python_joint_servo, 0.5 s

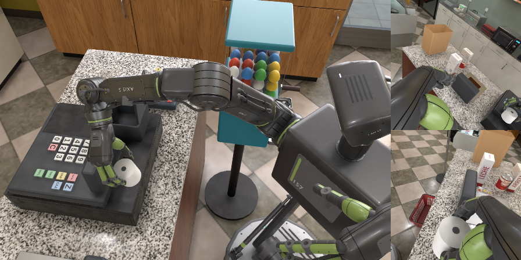R joints 139 5 134 74 64 94 98, 479 -331 272, -27 31 -91, 79 62 -3, 54, tips 15 11 125, 24 81 125, 6 80 125, -10 42 56, -22 42 51. L joints 133 46 -59 109 102 -89 117, 338 79 534, 19 -80 -57, -95 -29 9, 96, tips 15 12 123, 21 -106 124, 4 -106 125, -13 -107 122, -28 -104 102. Torso joints 407. Camera 595 151 1019, -36 -51 -78, -81 59 0
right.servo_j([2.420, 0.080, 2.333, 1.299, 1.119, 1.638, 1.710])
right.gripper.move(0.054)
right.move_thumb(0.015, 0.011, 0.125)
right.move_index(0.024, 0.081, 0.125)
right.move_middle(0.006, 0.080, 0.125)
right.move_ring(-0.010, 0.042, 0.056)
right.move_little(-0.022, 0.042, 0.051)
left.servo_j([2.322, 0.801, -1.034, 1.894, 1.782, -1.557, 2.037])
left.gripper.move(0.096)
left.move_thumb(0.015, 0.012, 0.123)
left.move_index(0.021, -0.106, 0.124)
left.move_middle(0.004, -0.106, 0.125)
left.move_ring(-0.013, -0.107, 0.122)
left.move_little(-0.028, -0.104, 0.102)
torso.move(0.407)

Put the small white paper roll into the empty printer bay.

right.servo_j([2.566, 0.275, 2.165, 1.266, 1.135, 1.641, 1.786])
right.gripper.move(0.039)
right.move_thumb(0.016, 0.029, 0.122)
right.move_index(0.023, 0.071, 0.124)
right.move_middle(0.006, 0.072, 0.123)
right.move_ring(-0.011, 0.042, 0.056)
right.move_little(-0.021, 0.041, 0.051)
left.servo_j([2.323, 0.800, -1.034, 1.891, 1.782, -1.557, 2.035])
